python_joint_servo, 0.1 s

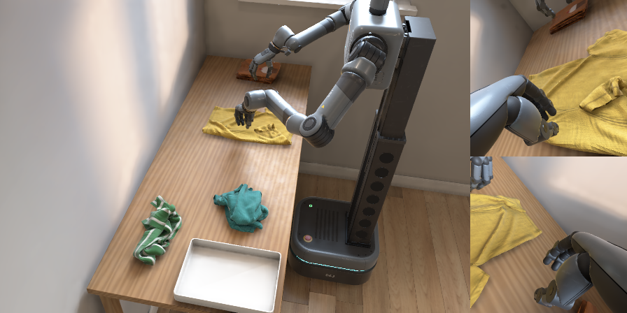R joints 4 66 -35 126 31 -49 37, 485 -231 142, -1 0 -100, 94 35 -1, 42, tips 17 17 124, 26 76 125, 6 76 125, -15 77 121. L joints 27 50 -57 110 47 -44 2, 501 81 81, 1 1 -100, -55 84 0, 10, tips 17 -33 123, 25 -60 125, 6 -60 125, -14 -61 121. Torso joints 824. Base. Camera 265 1555 1208, 14 -73 -66, -98 -20 1
right.servo_j([0.063, 1.159, -0.616, 2.193, 0.547, -0.862, 0.644])
right.gripper.move(0.042)
right.move_thumb(0.017, 0.017, 0.124)
right.move_index(0.026, 0.076, 0.125)
right.move_middle(0.006, 0.076, 0.125)
right.move_ring(-0.015, 0.077, 0.121)
left.servo_j([0.466, 0.866, -1.001, 1.912, 0.814, -0.774, 0.040])
left.gripper.move(0.010)
left.move_thumb(0.017, -0.033, 0.123)
left.move_index(0.025, -0.060, 0.125)
left.move_middle(0.006, -0.060, 0.125)
left.move_ring(-0.014, -0.061, 0.121)
torso.move(0.824)
base.move(0.000, 0.000, 0.000)

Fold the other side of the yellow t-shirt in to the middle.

right.servo_j([0.064, 1.159, -0.617, 2.191, 0.548, -0.861, 0.643])
right.move_thumb(0.017, 0.018, 0.124)
right.move_middle(0.006, 0.076, 0.124)
left.servo_j([0.443, 0.919, -1.003, 1.963, 0.851, -0.761, -0.005])
left.gripper.move(0.011)
left.move_thumb(0.016, -0.033, 0.123)
